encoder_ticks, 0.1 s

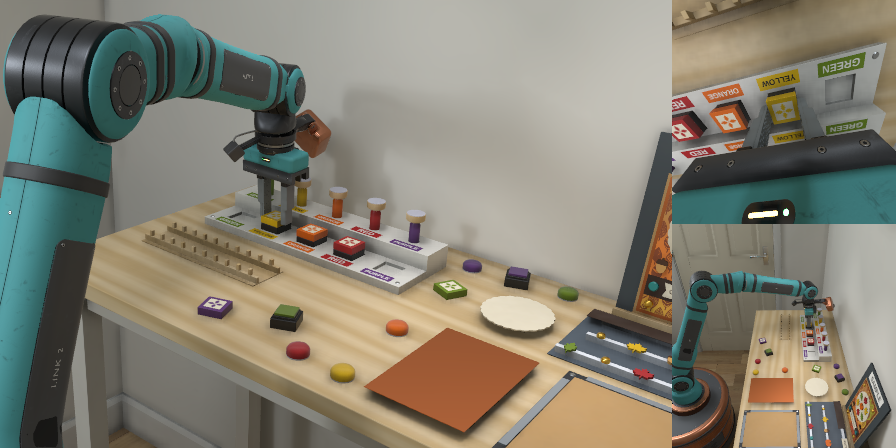R joints -16 19 87 -1 70 19, 824 211 843, 5 0 -100, 6 100 0, 37. Base. Camera -275 -630 1380, 78 51 -37, 56 -83 5
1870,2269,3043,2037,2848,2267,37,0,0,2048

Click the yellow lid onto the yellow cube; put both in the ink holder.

1869,2269,3045,2037,2845,2268,27,0,0,2048
